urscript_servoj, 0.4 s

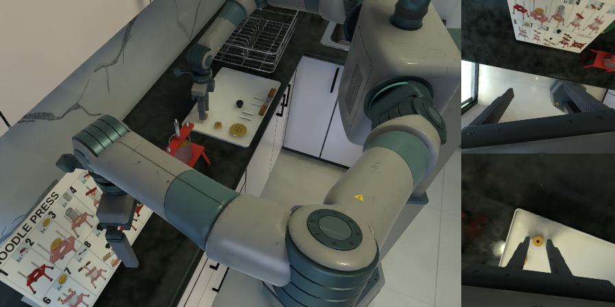R joints 71 48 -97 104 -108 73 -113, 557 -276 893, 0 0 -100, -14 -99 0, 42. L joints 125 55 -122 96 -72 86 -146, 599 412 1231, 0 0 -100, 0 -100 0, 128. Torso joints 851. Camera 397 749 1891, 3 -64 -77, -100 -6 0
servoj([1.2395, 0.8346, -1.6925, 1.8112, -1.8924, 1.2712, -1.9656]) # right
rq_move(170) # right
servoj([2.1744, 0.9661, -2.1229, 1.6721, -1.2490, 1.5020, -2.5398]) # left
rq_move(0) # left
set_torso([0.851])

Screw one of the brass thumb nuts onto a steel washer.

servoj([1.2178, 0.8239, -1.6979, 1.7862, -1.9076, 1.2508, -1.9714]) # right
